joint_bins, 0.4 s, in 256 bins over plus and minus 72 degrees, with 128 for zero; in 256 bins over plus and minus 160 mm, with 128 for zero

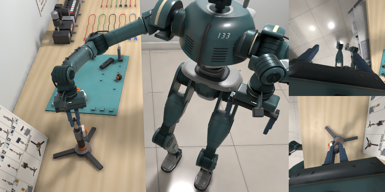R joints 63 46 -49 76 73 -91 154, 577 -314 196, 18 20 -96, 74 -67 0, 15. L joints 129 57 -107 112 -65 98 -127, 387 253 373, 0 0 -100, 0 -100 0, 110. Torso joints 394. Base. Camera 1003 269 1025, -59 -37 -71, -53 85 0

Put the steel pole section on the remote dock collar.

128 128 128 128 128 128 128 64 128 128 128 128 128 128 128 255 128 128 128 128
